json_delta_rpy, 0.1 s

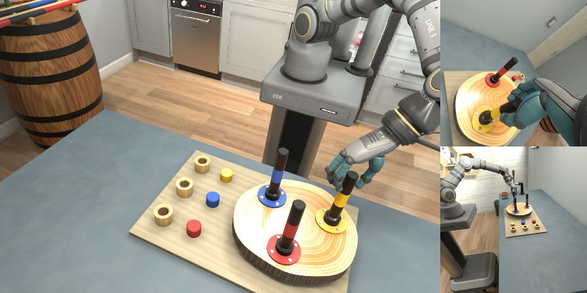R 540 194 176, 0 0 -100, 50 -87 0, 28, tips 14 19 104, 20 59 105, 6 60 105. Base. Camera 1002 128 577, -71 -30 -64, -43 90 6

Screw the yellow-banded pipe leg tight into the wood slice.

{"arm": {"position": {"x": 0.4, "y": -0.1, "z": -0.7}, "rotation": {"roll": 0.0, "pitch": 0.1, "yaw": 11.5}, "grip": 0.42}}
